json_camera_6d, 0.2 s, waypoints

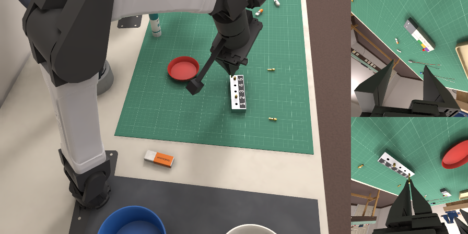R 125 -101 708, 30 22 93, -83 -41 37, 5. L 106 -413 849, 69 47 55, -32 -48 81, 75. Camera 1426, -10 -55 -83
{"right": {"position": [0.125, -0.101, 0.708], "rotation": [-0.463, 0.884, -0.058, -0.833, -0.412, 0.370], "gripper": 0.005}, "left": {"position": [0.106, -0.413, 0.849], "rotation": [-0.652, 0.737, 0.176, -0.324, -0.482, 0.814], "gripper": 0.075}}

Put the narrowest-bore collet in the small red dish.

{"right": {"position": [0.063, -0.128, 0.726], "rotation": [-0.469, 0.880, -0.067, -0.829, -0.413, 0.376], "gripper": 0.002}, "left": {"position": [0.106, -0.413, 0.849], "rotation": [-0.652, 0.737, 0.176, -0.324, -0.482, 0.814], "gripper": 0.075}}
